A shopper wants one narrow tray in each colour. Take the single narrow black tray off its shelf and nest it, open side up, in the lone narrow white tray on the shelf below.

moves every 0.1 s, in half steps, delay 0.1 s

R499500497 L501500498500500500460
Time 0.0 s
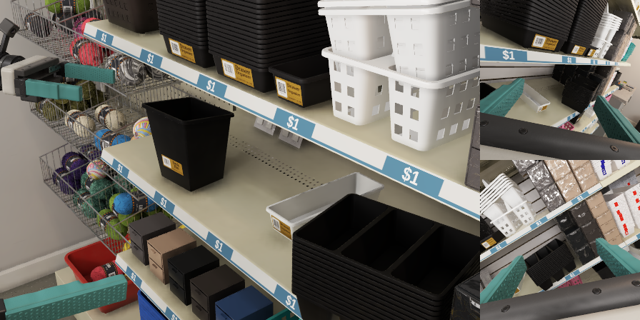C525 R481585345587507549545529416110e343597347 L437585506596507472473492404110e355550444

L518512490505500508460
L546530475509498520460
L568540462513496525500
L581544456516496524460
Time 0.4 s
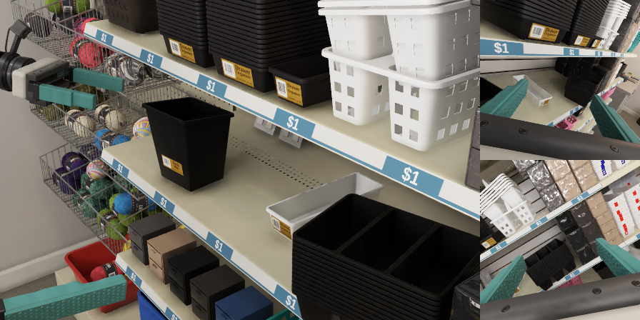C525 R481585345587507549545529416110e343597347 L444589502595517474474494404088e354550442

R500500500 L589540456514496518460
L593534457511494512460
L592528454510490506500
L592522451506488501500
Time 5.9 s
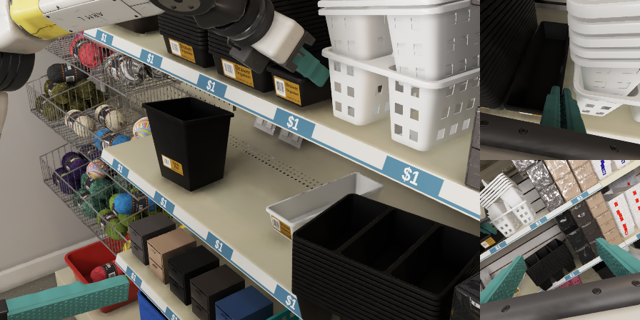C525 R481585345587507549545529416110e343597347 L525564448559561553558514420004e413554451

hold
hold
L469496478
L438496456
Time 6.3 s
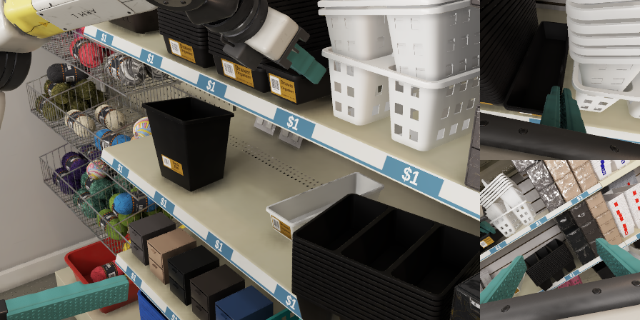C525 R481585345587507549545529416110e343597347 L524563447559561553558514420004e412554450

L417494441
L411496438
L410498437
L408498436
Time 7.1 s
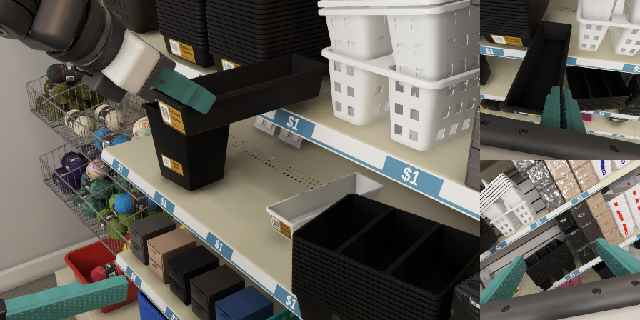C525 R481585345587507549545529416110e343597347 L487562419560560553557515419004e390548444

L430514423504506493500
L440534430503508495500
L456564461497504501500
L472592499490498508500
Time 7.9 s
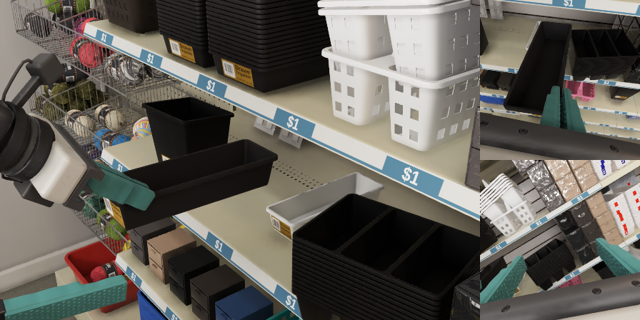C525 R481585345587507549545529416110e343597347 L471590410558564550556513418004e375547443

L544566572506502499500
L552558575509502496500
L557552575511504493500
L557552575511506490500
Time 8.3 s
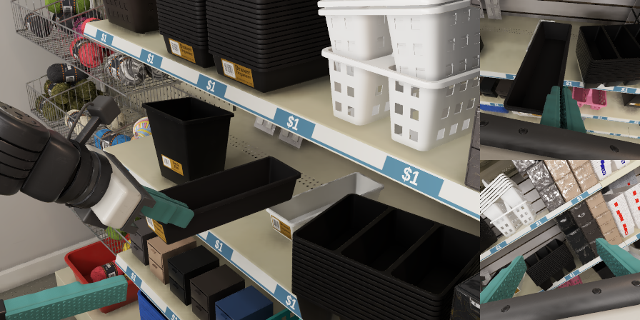C525 R481585345587507549545529416110e343597347 L481605426559561552556516418004e372547443

L555554574508506491500
L555556574506506490500
L556554577505506489500
L555546579503508488500
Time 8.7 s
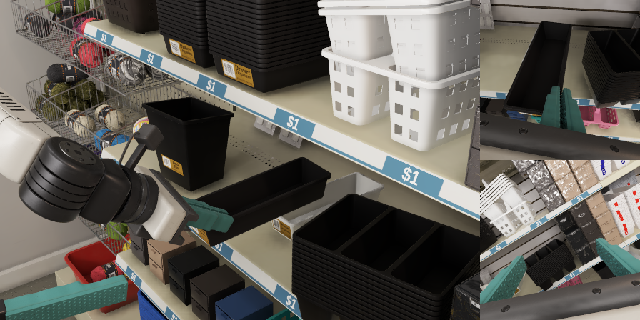C525 R481585345587507549545529416110e343597347 L494617443566554553554517417004e377547445

L556532584503508488500
L557518590504504486500
L562506590508496484500
L562496586513488480500
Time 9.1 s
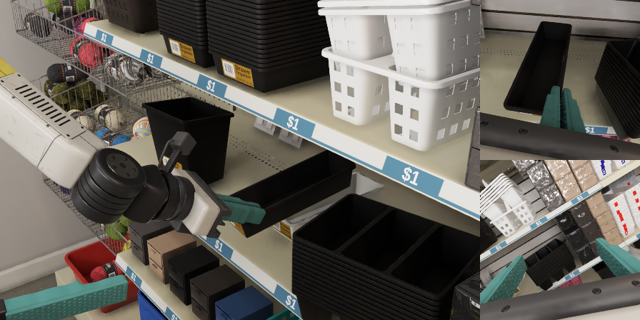C525 R481585345587507549545529416110e343597347 L506624462572546552552514416004e384548449

L558496574513488480500
L547498557511492483500e563518535
L527498533
L507498511503500495500
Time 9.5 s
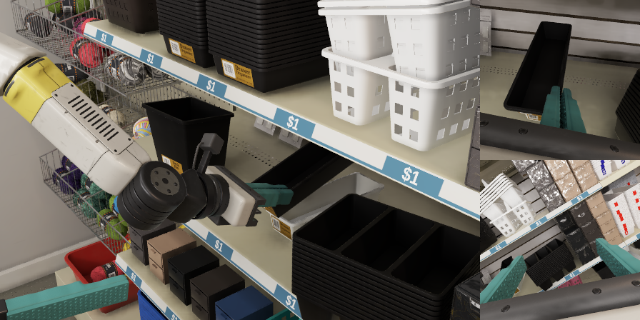C525 R481585345587507549545529416110e343597347 L518625477572534560560513421004e399551457

hold
L498496499
hold
hold
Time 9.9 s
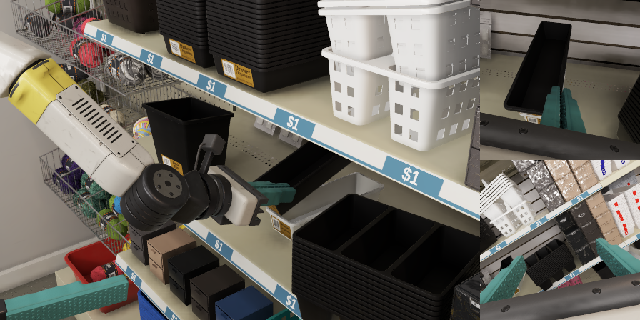C525 R481585345587507549545529416110e343597347 L518625478573532560560513421004e400552458

hold
L498496499
hold
L498498499
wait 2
L515504510501498503500
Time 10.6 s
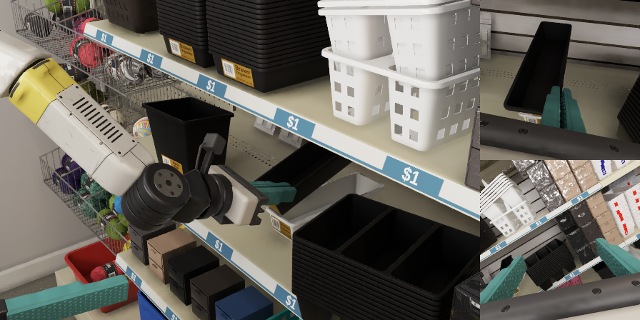C525 R481585345587507549545529416110e343597347 L518625478573532560560513421004e401552458

L531512519500498504500
L531522519496500507500
L519526514491500511500
L509526508489500517500
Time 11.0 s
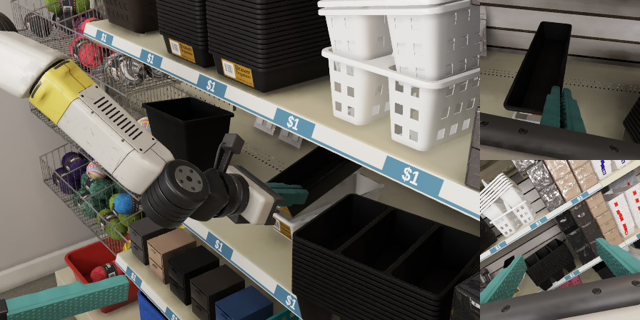C525 R481585345587507549545529416110e343597347 L524628481571537560560514421004e406553460

L504526505487500520500
L502526504486500519500
L501524503487500518500
L500520500488500516500
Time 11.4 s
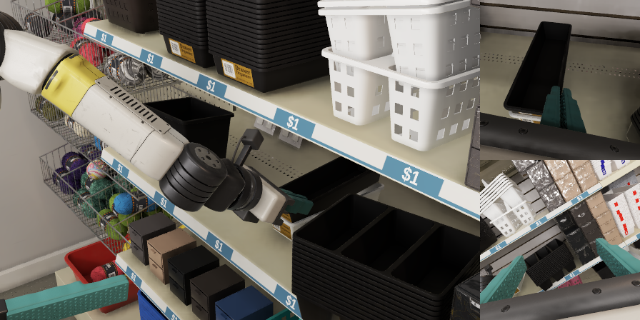C525 R481585345587507549545529416110e343597347 L526635482564553556558515420004e408555462

L499518497489502514500
L498510499495502508500
hold
L497498498500500500500
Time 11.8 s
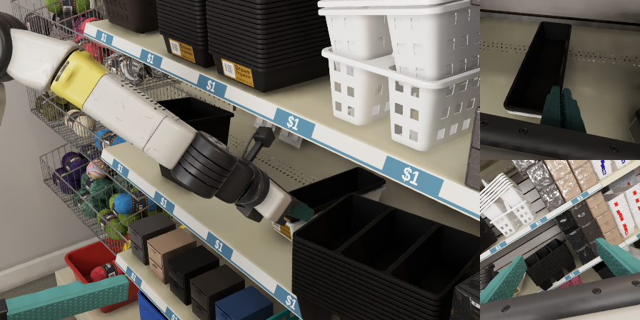C525 R481585345587507549545529416110e343597347 L526638482559562552556515418004e409555464

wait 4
L497498501500500500519
hold
hold
L498498499
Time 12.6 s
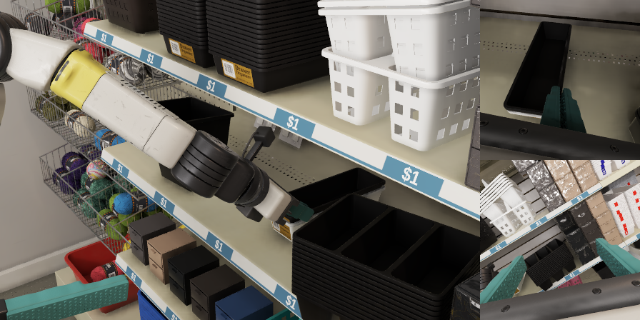C525 R481585345587507549545529416110e343597347 L526638482559562551556515418004e409555464

hold
hold
L496494500502498497500
L492484497507498493500
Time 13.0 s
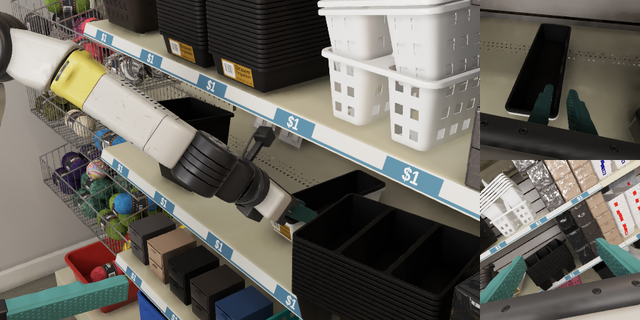C525 R481585345587507549545529416110e343597347 L526638482559562552556515418023e409555464

L488476493510500487500
L480472487513500482500
L464474475513498480500
L445478459509496482500
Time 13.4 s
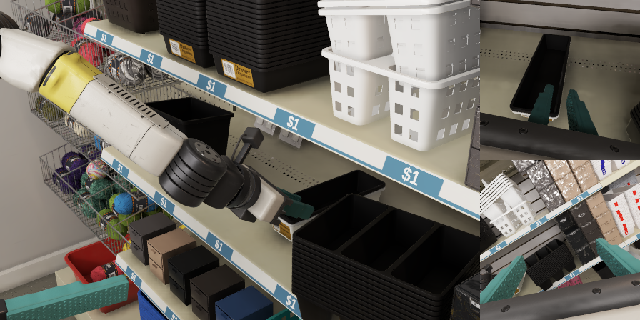C525 R481585345587507549545529416110e343597347 L524634481564552556558515420023e406554461

L429484447502496489540
L423492443494496499540
L421496441487496506540
L422498440483498513538
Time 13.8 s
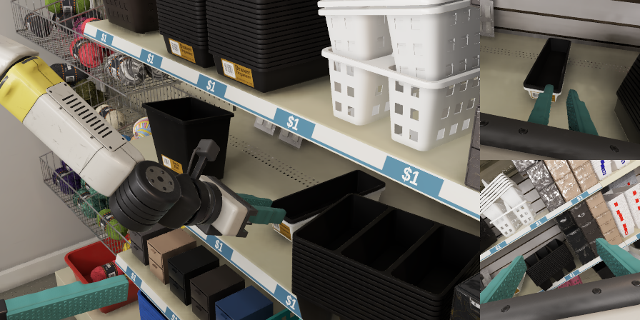C525 R481585345587507549545529416110e343597347 L510630470567546559561512421028e396550454

L427498440482500514500
L435498445483500516500
L453500459485500512500
L479500480
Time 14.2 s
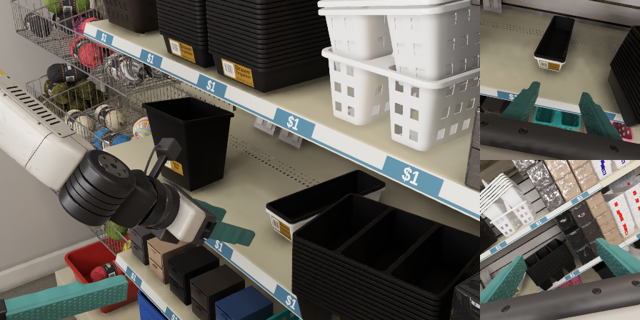C525 R481585345587507549545529416110e343597347 L494630458562558553561508421063e380548448

L496500495
hold
hold
hold
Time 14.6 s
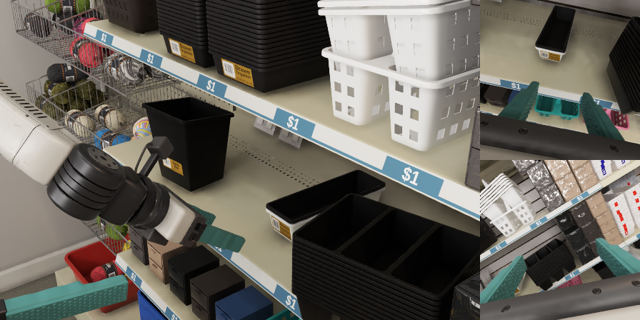C525 R481585345587507549545529416110e343597347 L492630455560562551560506421066e377547446

hold
hold
hold
L497500501
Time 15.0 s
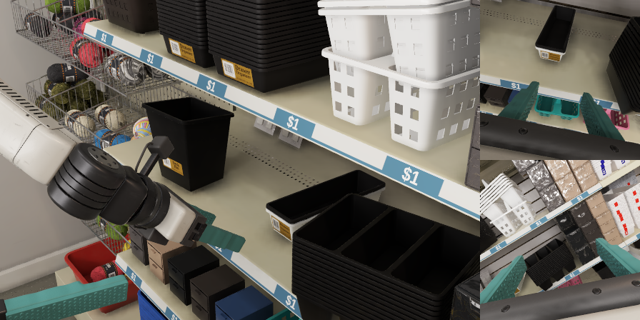C525 R481585345587507549545529416110e343597347 L492630455560562551560506421066e377547447

hold
hold
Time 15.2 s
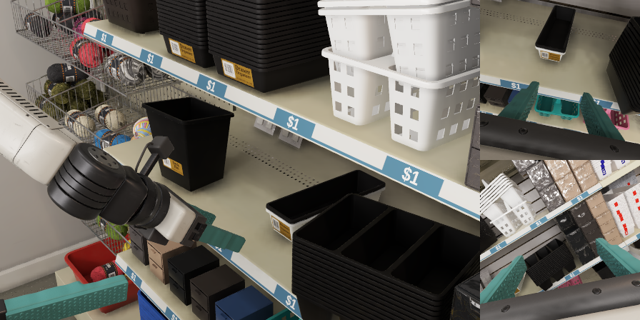C525 R481585345587507549545529416110e343597347 L492630456560562551560506421066e377547446

hold
hold
hold
hold
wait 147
done
